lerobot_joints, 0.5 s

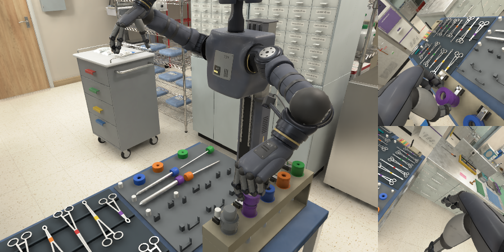R joints 121 14 -79 81 82 -98 67, 540 6 394, 0 0 -100, 100 0 0, 96, tips 15 -12 123, 21 106 124, 4 106 125, -13 107 122, -28 104 102. L joints 60 64 -20 57 74 -86 -33, 559 612 176, 0 -1 -100, -98 22 0, 20, tips 15 -22 124, 16 -69 125, 7 -45 63, -10 -42 56, -22 -42 51. Torso joints 653. Base. Camera 924 926 590, -49 -74 -46, -83 56 -3
{"right_j1.pos": 120.5, "right_j2.pos": 13.6, "right_j3.pos": -79.3, "right_j4.pos": 81.4, "right_j5.pos": 82.3, "right_j6.pos": -98.1, "right_j7.pos": 66.6, "right_grip.pos": 100, "right_thumb_x.pos": 14.9, "right_thumb_y.pos": -12.0, "right_thumb_z.pos": 123.1, "right_index_x.pos": 21.1, "right_index_y.pos": 105.6, "right_index_z.pos": 124.2, "right_middle_x.pos": 3.9, "right_middle_y.pos": 106.3, "right_middle_z.pos": 125.3, "right_ring_x.pos": -12.5, "right_ring_y.pos": 106.7, "right_ring_z.pos": 121.6, "right_little_x.pos": -28.1, "right_little_y.pos": 104.4, "right_little_z.pos": 102.2, "left_j1.pos": 60.0, "left_j2.pos": 64.4, "left_j3.pos": -19.6, "left_j4.pos": 57.1, "left_j5.pos": 74.3, "left_j6.pos": -85.6, "left_j7.pos": -32.6, "left_grip.pos": 20, "left_thumb_x.pos": 15.1, "left_thumb_y.pos": -22.0, "left_thumb_z.pos": 124.4, "left_index_x.pos": 15.9, "left_index_y.pos": -68.7, "left_index_z.pos": 125.3, "left_middle_x.pos": 6.6, "left_middle_y.pos": -44.7, "left_middle_z.pos": 62.7, "left_ring_x.pos": -10.5, "left_ring_y.pos": -42.3, "left_ring_z.pos": 55.8, "left_little_x.pos": -22.1, "left_little_y.pos": -41.8, "left_little_z.pos": 50.5, "t1.pos": 653.1, "forward.pos": 0.0, "left.pos": 0.0, "turn_left.pos": 0.0}

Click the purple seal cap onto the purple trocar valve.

{"right_j1.pos": 120.5, "right_j2.pos": 13.6, "right_j3.pos": -79.3, "right_j4.pos": 81.3, "right_j5.pos": 82.3, "right_j6.pos": -98.1, "right_j7.pos": 66.6, "right_grip.pos": 100, "right_thumb_x.pos": 14.9, "right_thumb_y.pos": -12.0, "right_thumb_z.pos": 123.1, "right_index_x.pos": 21.1, "right_index_y.pos": 105.6, "right_index_z.pos": 124.3, "right_middle_x.pos": 3.9, "right_middle_y.pos": 106.3, "right_middle_z.pos": 125.3, "right_ring_x.pos": -12.6, "right_ring_y.pos": 106.7, "right_ring_z.pos": 121.6, "right_little_x.pos": -28.2, "right_little_y.pos": 104.3, "right_little_z.pos": 102.2, "left_j1.pos": 60.0, "left_j2.pos": 64.1, "left_j3.pos": -20.0, "left_j4.pos": 56.7, "left_j5.pos": 73.9, "left_j6.pos": -85.4, "left_j7.pos": -32.9, "left_grip.pos": 4, "left_thumb_x.pos": 18.4, "left_thumb_y.pos": -45.0, "left_thumb_z.pos": 118.4, "left_index_x.pos": 18.5, "left_index_y.pos": -47.0, "left_index_z.pos": 118.6, "left_middle_x.pos": 6.6, "left_middle_y.pos": -44.7, "left_middle_z.pos": 62.6, "left_ring_x.pos": -10.7, "left_ring_y.pos": -42.5, "left_ring_z.pos": 55.6, "left_little_x.pos": -21.7, "left_little_y.pos": -41.8, "left_little_z.pos": 50.5, "t1.pos": 653.1, "forward.pos": 0.0, "left.pos": 0.0, "turn_left.pos": 0.0}
